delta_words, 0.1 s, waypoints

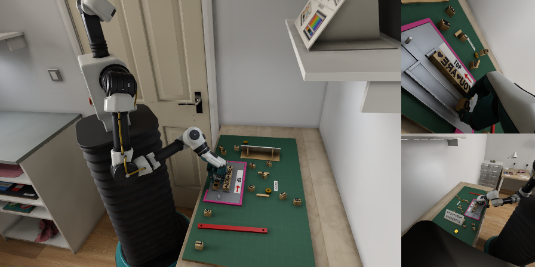R 9 736 803, -7 94 -34, 97 0 -23, 10, tips 15 29 124, 16 63 125, 7 45 63, -10 43 56, -22 42 51. Base. Camera 789, -4 52 85, 100 9 0

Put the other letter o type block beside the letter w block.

R left 4 down 7 tipright 1 close 10t501511497i502489497m500500500r500499500l501499501 B501500500
